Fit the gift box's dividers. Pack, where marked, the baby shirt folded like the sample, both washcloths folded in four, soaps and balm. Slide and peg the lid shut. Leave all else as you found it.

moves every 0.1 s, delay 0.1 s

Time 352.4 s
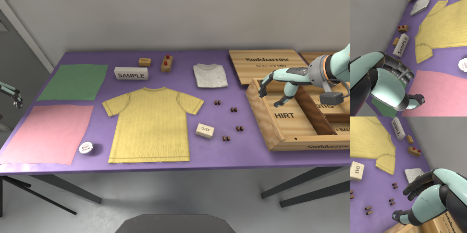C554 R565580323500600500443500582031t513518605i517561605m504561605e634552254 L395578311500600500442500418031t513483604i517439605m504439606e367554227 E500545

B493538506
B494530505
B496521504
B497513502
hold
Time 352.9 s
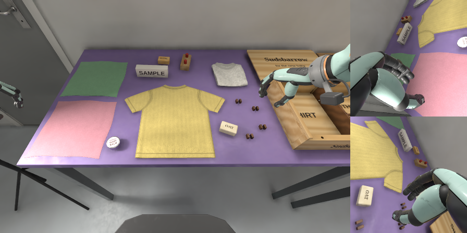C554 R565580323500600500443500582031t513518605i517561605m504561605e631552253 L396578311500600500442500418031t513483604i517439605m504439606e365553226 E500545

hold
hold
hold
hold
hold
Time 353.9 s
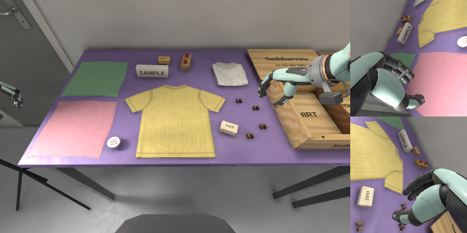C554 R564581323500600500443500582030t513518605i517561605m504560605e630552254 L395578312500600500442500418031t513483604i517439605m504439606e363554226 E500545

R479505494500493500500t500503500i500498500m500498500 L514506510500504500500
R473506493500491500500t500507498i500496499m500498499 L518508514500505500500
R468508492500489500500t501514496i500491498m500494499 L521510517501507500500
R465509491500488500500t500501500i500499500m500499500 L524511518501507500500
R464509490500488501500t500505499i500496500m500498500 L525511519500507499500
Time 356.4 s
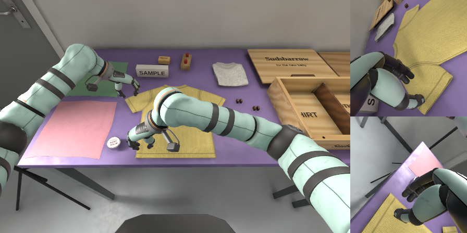C554 R473617303500600500400500500023t512521604i517557606m504557605e566590291 L455618360500600499406500466031t513483604i517439605m504439606e404579288 E500545

R495515498 L505512500
R498507499 L503506499
hold
hold
hold
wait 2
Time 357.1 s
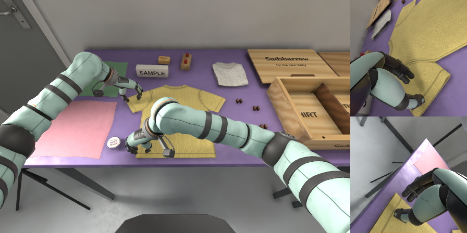C554 R472621303500600500400500500023t512521604i517557606m504557605e564592289 L456621360500600500406500465031t513483604i517439605m504439606e406581288 E500545

L500498499
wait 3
R501501499 L500501498
R501507499 L500506498
R500508499 L501507499
R500505499 L501503499
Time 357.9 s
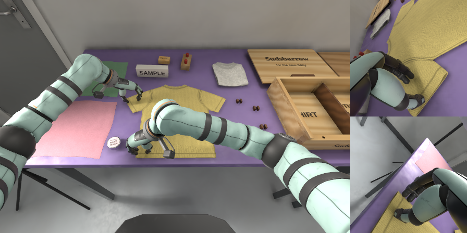C554 R472624303500600500400500500023t512521604i517557606m504557605e564594288 L456624360500600500406500466031t513483604i517439605m504439606e406582287 E500545

R501502499 L501499499
R501501499
R501501499 L501499499
R501501499 L501500499
L501501499
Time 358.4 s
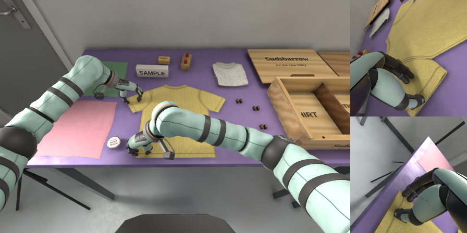C554 R472625303500600500400500500023t512521604i517557605m504557605e564594288 L456625360500600500406500465031t513483604i517439605m504439606e407582287 E500545

R501501499 L500501499
hold
Ri501500500 Li501500500
Rm499500500
hold
Rt501500501 Li500501500
Rm500501500 L501500499m500500499
Ri500501500 Lt500499501
R501502499 L500501499
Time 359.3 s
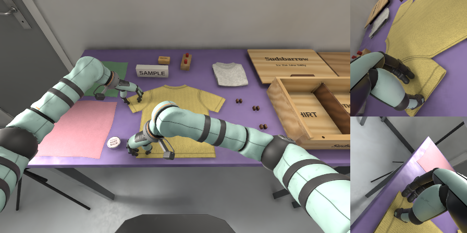C554 R472625303500600500400500500022t512522605i518557605m503557605e564594288 L456625361500600500406500465031t512483605i518439605m504439605e407583287 E500545

hold
hold
Ri499500500 Lt501500500m500500501
Rt501499500m500499500
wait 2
Rt501505500i500495500m500495500 Lt500493500i500505500m500505500
R500501500
Ri500495500m500495500 Li500506500m500505500
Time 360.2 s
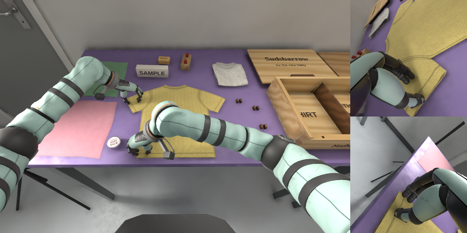C554 R471625303500600500400500500017t512524605i517554605m503554605e564594288 L456625361500600500406500465024t512479605i518442605m504442605e407583288 E500545

Rt500505500i500495500m500495500 Lt500494500i500506500m500505500
R501501499t500505500i500495500m500495500 Lt500494500i500506500m500505500
Rt500505500i500495500m500495500 L501500499t500494500i500506500m500505500
Rt500505500i500494500m500495500 Lt501493499i500506500m500505500
Rt500506500i500494500m500495500 L500501500t501493499i500506500m500505500
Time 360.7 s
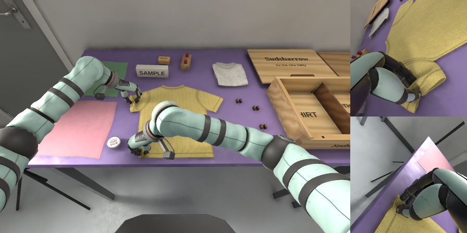C554 R472625303500600500400500500006t512529605i517548606m503548605e564594288 L456625361500600500406500465011t512473605i518449606m504449605e407583288 E500545

Rt500506500i500494500m500495500 Lt501494500i500507500m500505500
Rt500506500i500493499m500494500 Lt500495500i500507499m500505500
Rt500502499i500493498m500494499 Lt500495500i500508498m500505500
Rt501509497m501496498 Lt500493500i500508498m500506500
Rt502521493i499487495m501493496 Lt500497499i500503499m500506499
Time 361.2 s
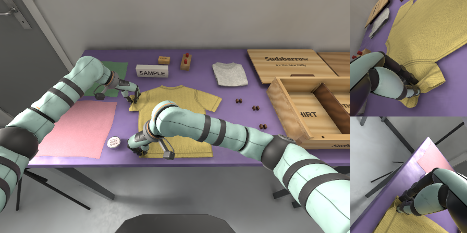C554 R471625303500600500400500500000t512530606i518543606m503543606e564594288 L456625361500600500406500465000t513468606i519455606m504455606e407583288 E500545

Rt503531487i498482491m501491494 Lm500507499
Rt504533485i497480490m501489494 L500501499t500487496i498508497m500506497
Rt504534484m502488494 Lt502475492i498514494m500508496
Lt503465486i497519491m501510494
Ri497479489 Lt504464484i498521490m501511494
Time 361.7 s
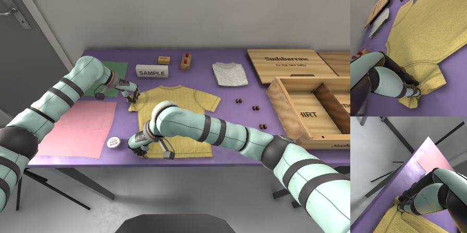C554 R472625303500600500400500500000t512532606i518543606m502540605e564594288 L456625361500600500406500465000t511469606i517458605m503458606e407583288 E500545

L501501500t505464484
R502501499 L502501500
R503501499 L503501500
R504502500 L504500500
R505502500 L504500500
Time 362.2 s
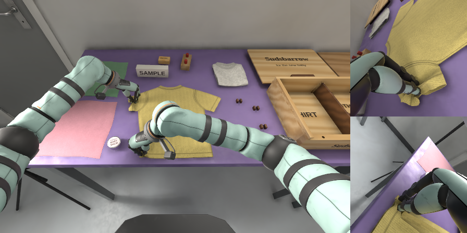C554 R472625303500600500400500500000t513533606i518544606m502540605e565594288 L457625361500600500406500465000t513468606i518458606m506459606e408582288 E500545

R505502499 L505501500
R505502499 L505501500
R505502500 L504500501
L504500501
L505501500
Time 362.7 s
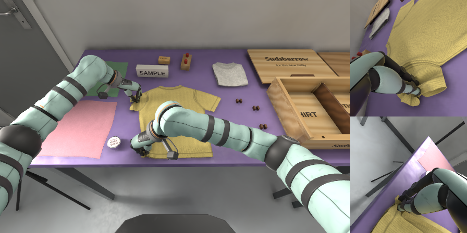C554 R474625303500600500400500500000t512533606i518544606m502540605e567594288 L459625362500600500406500466000t513468606i518458606m506458606e409582289 E500545

L504501500
hold
hold
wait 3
R502500499 L501498499500501500500
R503499499 L502495499
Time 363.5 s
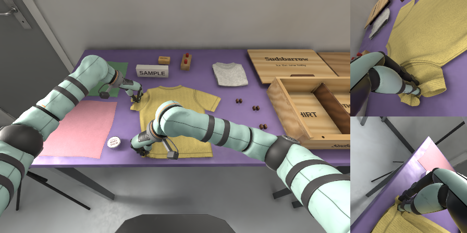C554 R474625303500600500400500500000t512533606i518544606m502540605e567594288 L459625362500600500406500466000t513468606i518458606m506458606e409582289 E500545

R503497500 L503491500
R502494499 L503486499500501500500
R502492498500499500500 L503483498500502500500
R502492498 L504482498
R503492499500500501500 L505483498500502500500
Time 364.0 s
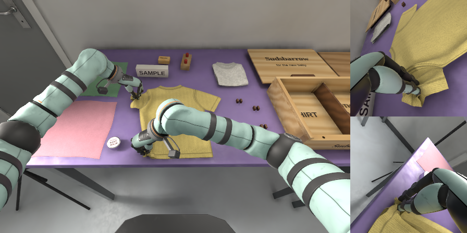C554 R475623303500600500400500499000t512533606i518544606m502540605e568593288 L461618361500600500405500468000t513467606i518458606m506458606e409579290 E500545

R504492500 L506484499500503501500
R505493500500500502500 L509485500499503502500
R505494499500500504500 L511486499499503502500
R505495498500500504500 L513487499499504503500
R505495498500500504500 L514488499499504503500
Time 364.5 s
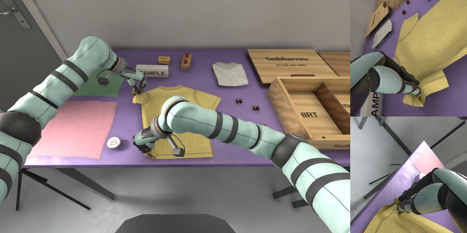C554 R477620303495600500400495500000t512533606i518544606m502540605e571593288 L465611362496600499403496474000t513467606i518458606m506458606e412574294 E500545

R505496499500500504500 L513488498499504503500
R505497499500500504500 L513488499499504504500
R505497499500500504500 L515490499500504505500
R505498499500500504500 L516493499500504505500
R505498499500500503500 L515495499499504504500
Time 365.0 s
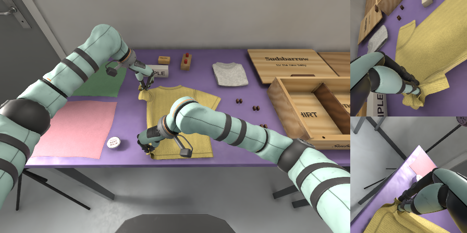C554 R479618303487599500401487500000t512533606i518544606m502540605e575595285 L473606361488599498402488482000t513467606i518458606m506458606e419569298 E500545

R504498499500500503500 L514496499499504504500
R502498499500500503500 L511497498500503504500
R502499499 L508497498500502502500
hold
hold
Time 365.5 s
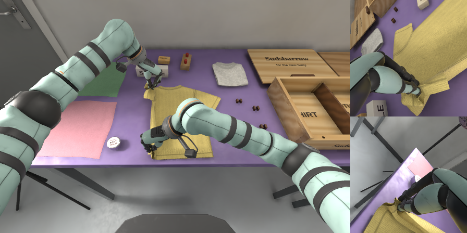C554 R480618303483599500401483500000t512533606i518544606m502540605e577596283 L478605361483599498402483487000t513468606i518458606m506458606e424567300 E500545

hold
hold
hold
L500499499
hold
L500499498
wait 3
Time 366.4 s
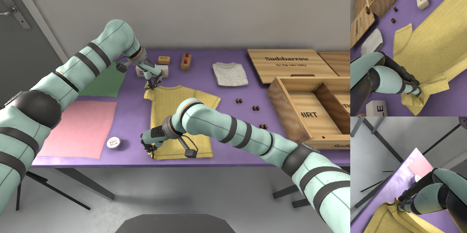C554 R480618303484599500401484500000t512533606i518544606m502540605e577596283 L478606361483599498402483487000t513467606i518457606m506458606e424567300 E500545

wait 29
R501498499500500501500 L502499499500500502500
R502498499500500502500 L505500499500501504500
R503499499500500503500 L508500499499501505500
R504499499500500504500 L510501499499501506500
R504499499500500504500 L512502498500502507500
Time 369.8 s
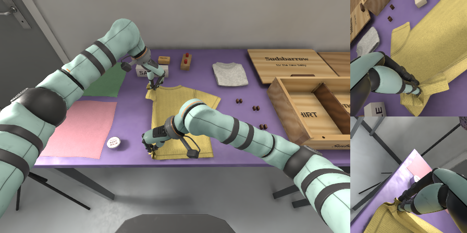C554 R481618303479598500402479500000t512533606i518544606m502540605e579598281 L481606362476597497404476488000t513467606i518457606m506458606e429565302 E500545

R504499498500500504500 L512502498500502508500
R505498498500500505500 L513502499499502508500
R505498499500500505500 L513503498499502508500
R504499499500500505500 L513503498500502508500
R504499499500500505500 L514503499500502508500
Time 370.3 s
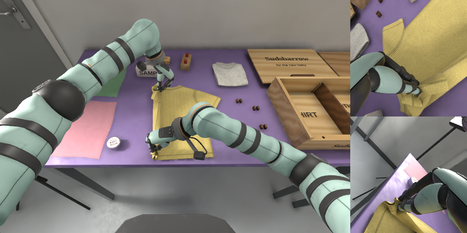C554 R483618303470596500404470500000t512533606i518544606m502540605e583601277 L487609361462592497408462492000t513467606i518458606m506458606e441562303 E500545

R504499499500500505500 L513505498500502507500
R505500499500500504500 L512508498500503506500
R505501499500500504500 L512509498500503506500
R505502499500500505500 L511509498500502506500
R505502499500500505500 L510509498500502505500
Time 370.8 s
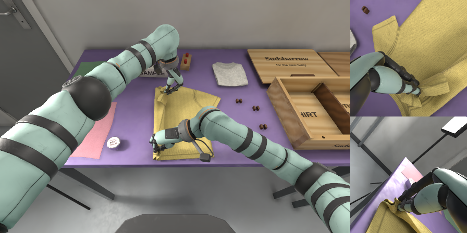C554 R485619303463593500407463500000t512533606i518544606m502539605e585603273 L493613362451587498413451497000t513467606i518458606m506458606e455560302 E500545

R505502498500500504500 L507506497501501503500e545488488
R503501499 Le525492493
hold
R498499499 L497498497500500500500
L497498497
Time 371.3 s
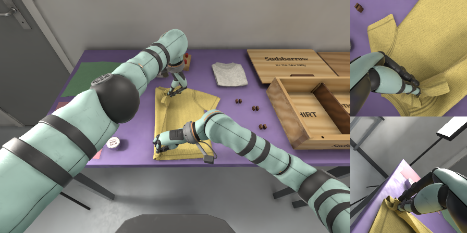C554 R487620303459591500409459500000t512533606i518544606m502539605e587605269 L496616362448585499415448498000t513467606i518458606m506458606e471555298 E500545

hold
hold
hold
hold
R498498498
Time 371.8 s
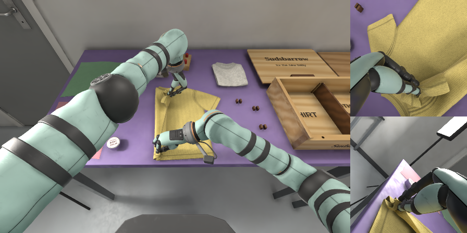C554 R487620303459591500409459500000t512533606i518544606m502539605e587605269 L496616362448585499415448498000t513467606i518458606m506458606e470555298 E500545

hold
hold
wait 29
R499499499 L498499497500499500500e493505503
R499500499 L498500497500497499500e484509505
L498502497501494498500e482509506
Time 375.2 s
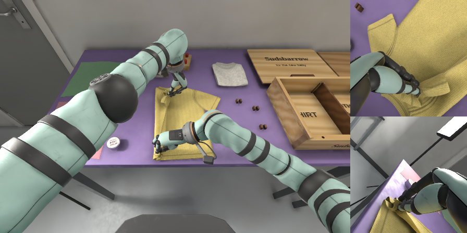C554 R486620302459591500409459500000t512533606i518544606m502539605e587605269 L496616362448585498415448497000t512467606i518458605m506458607e467557300 E500545

R499500499500500501500 L498502497501493498500
L498503497501492497500
R500501499 L499503497501491497500
R500501499 L498503498500490497500
R499501499 L498503498500491497500
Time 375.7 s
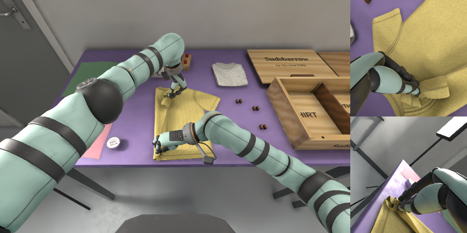C554 R487621303458591500409458500000t512533606i518544606m502539605e587606268 L496619362452588491414452483000t512467606i518458605m506458607e460561301 E500545

R499501499501501500500 L498503498501492497500
L498502498501492497500
R500500499 L499502497500493498500
L499501497500496498500
L499499498501498499500
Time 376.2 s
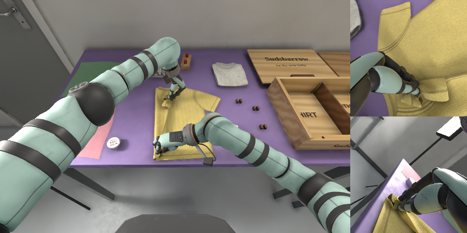C554 R487622303458591501409458500000t512533606i518544606m502539605e587606268 L496621361458590485415456470000t512467606i518458605m506458607e455563302 E500545

hold
L499498498500500500500
hold
hold
hold
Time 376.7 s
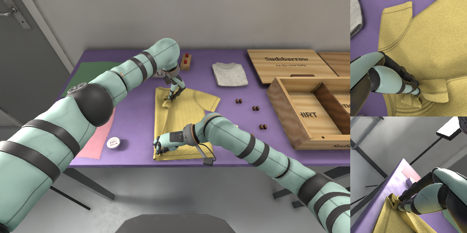C554 R487622303458591501409458500000t512533606i518544606m502539605e587606268 L496621361459590485415456469000t512467606i518458605m506458607e455563302 E500545

hold
hold
L498498497
hold
hold
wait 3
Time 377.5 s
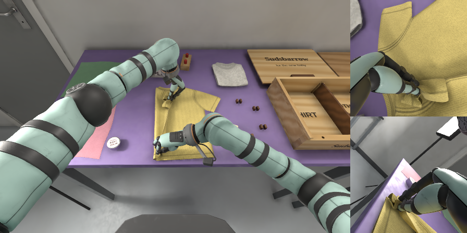C554 R487622303458591501409458500000t512533606i518544606m502539605e587606268 L496621361459590485415456469000t512467606i518458605m506458607e454564302 E500545

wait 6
Rt503526488i498483492m502496497 Lt503471488i498516493m498508495
Rt502509495i499496497m501505499 Lt502490496i499501498m498497498
Rt501493498i500511500m500513500 Lt501508498i500487500m498486499
Rt501488499i500512499m500516500 Lt501513499i500483501
Rt501486500i500514499m501515501 Lt502517498i500483499m500485499
Rt500491501i500507500m501508501 Lt500511500i500491500m500492500
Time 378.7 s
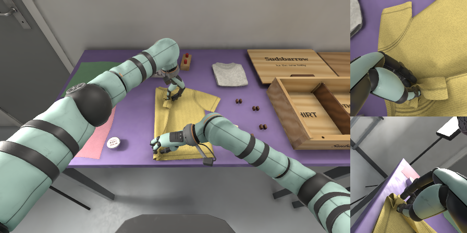C554 R487622303458591501409458500017t513525604i518555605m503555605e587606268 L496621361459590485415456469020t513477605i518443606m503444605e454564302 E500545

Rt500497500i500502500m501502500 Lt500504500i500498499m500497500
Rm500499500
R500499499500500499500 L500498498501500499500i500501500
R500498499500500496500e498499505 L500498498501500497500
R501498499500500493500 L501498497502501494500
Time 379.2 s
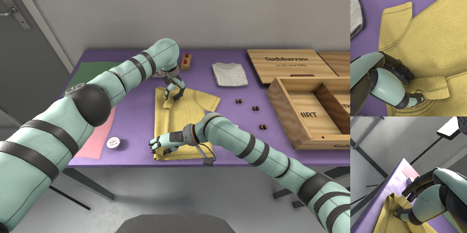C554 R487622303460592501408460500022t513522604i518557605m503557605e586606268 L496621361461591486415458469027t513481605i518441605m503441605e452564302 E500545

R502498499500500491500 L503499498503501491500
R502498499500500489500 L504499498504501489500
R503499499500499487500 L504499498504501488500
R503499499500499486500 L504499498504501488500
R503498499500500486500 L505499498504501488500
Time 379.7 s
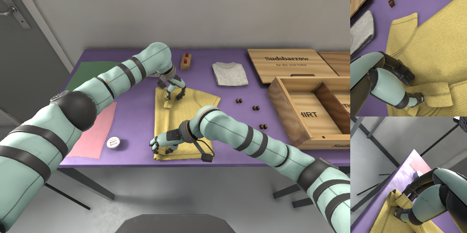C554 R489622303481598500402481500022t513522604i518557605m503557605e586599277 L499621361479598493408478469027t513481605i518441605m503441605e442570301 E500545

R506498499500500488500 L507500498504501489500
R510498499500500490500 L510500498503501490500
R513499499500500493500 L513499498502500492500
R516499499500500495500 L516499498502500495500
R517498499500500497500 L517499497502500496500
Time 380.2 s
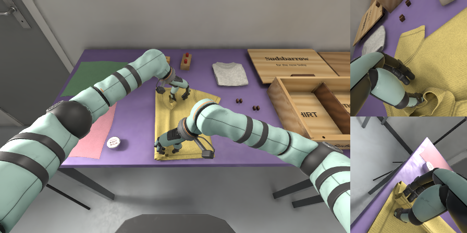C554 R496622303497600500400497500022t513522604i518557605m503557605e588592282 L506622361495600498405495469027t513481605i518441605m503441605e440575299 E500545

R517497500500500498500 L516498497501500496500
R514493500500501498500 L514494497501500497500
R512488500 L512489497
R510485501500502500500e508493500 L508485496501499499500
R509484501500503500500e507493500 L506483495
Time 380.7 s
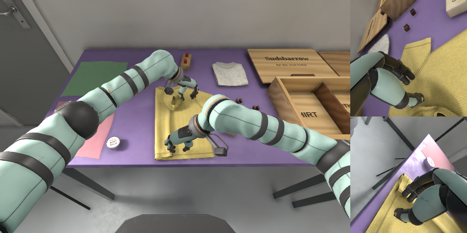C554 R504618303499600500400499502022t513522604i518557605m503557605e594588281 L513618360500600500405500468027t513481605i518441605m503441605e443574300 E500545

R509484501500503499500e507491501 L505483496500499500500
R508484501500503500500 L505483496
R508485501500502500500 L505483496500499500500
R507486500500502500500 L504485496500498500500
R505488500 L503488497
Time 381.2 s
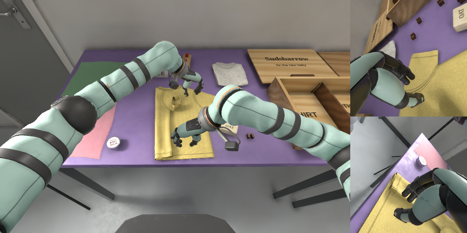C554 R508610304500600500400500507022t513522604i518557605m503557605e599583282 L516610358500600500406500466027t513481605i518441605m503441605e442571301 E500545

R504491500499501500500 L502490497
L500493498
hold
R499498499
hold
hold
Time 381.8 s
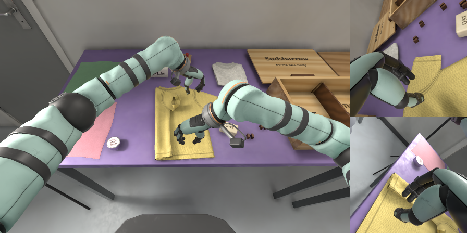C554 R510608304500600500400500508022t513522604i518557605m503557605e600581282 L517608358500600500406500466027t513481605i518441605m503441605e442570301 E500545

hold
hold
L500499499
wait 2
R502498499 L496498499500497500500
R506497500501501500500 L491498498500495500500
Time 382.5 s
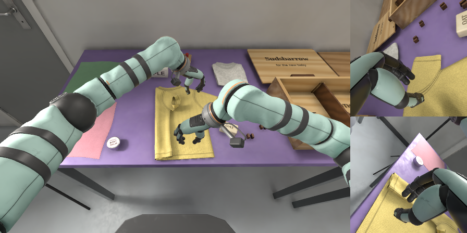C554 R510608304500600500400500508022t513522604i518557605m503557605e600581282 L517608358500600500407500464027t513481605i518441605m503441605e442570301 E500545

R509495501 L487499498500492500500
R511494501500501499500 L484499498500489499500
R514494501500502499500 L481499498500487499500
R515494502500502500500 L479500498500486500500
R516493502 L479499498500486500500
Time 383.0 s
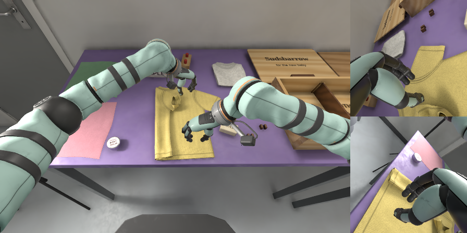C554 R516606305500600500401500511022t513522604i518557605m503557605e605578279 L509609358500600500415500447027t513481605i518441605m503441605e434572300 E500545

R516493502500501500500 L479499499500486500500
R516493502500502500500 L479499499500485500500e482498497
R516493502500502499500 L479499498500485500500
R515493502500502499500 L478500498500486500500
R515493501 L479500498500486500500
